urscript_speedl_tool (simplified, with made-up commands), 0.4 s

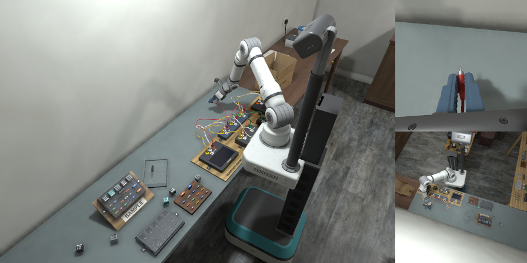R 47 1188 1597, -67 73 14, 35 13 93, 9. Base. Camera 1279, -3 68 73, 100 4 0

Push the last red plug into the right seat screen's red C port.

speedl(in_tool([0.077, 0.059, -0.098, -0.09, 0.18, 0.66]), a=5)
rq_move(254)
set_base([0.000, 0.000, 0.000])
